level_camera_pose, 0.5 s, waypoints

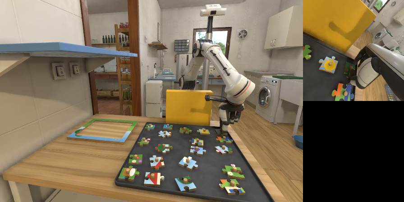R 372 355 721, 2 100 5, 34 -5 94, 9, tips 24 45 155, 25 89 157, 9 62 105, -15 57 94, -30 56 85. Base. Camera 377, 0 26 97, 100 1 0
R593589430502600505534495594009t500500500i500500500m500500500r500500500l500500500 B500500500

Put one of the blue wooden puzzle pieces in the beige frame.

R592591431502600505534495594010t500499500i500499499m500501501
